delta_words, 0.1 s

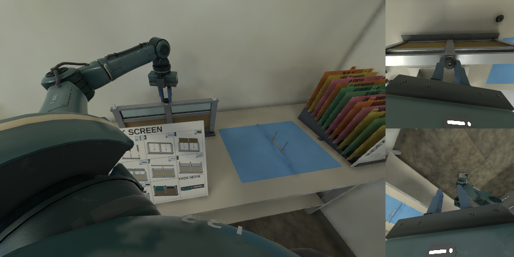R 442 279 -140, 0 100 0, -42 0 -91, 34. L -121 327 564, -1 100 1, 100 1 -9, 24. Base. Head 41 42. Camera 569, 0 67 74, 100 0 0

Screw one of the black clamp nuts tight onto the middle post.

R right 0 L right 1 near 1 cw 29 close 5 B500500500
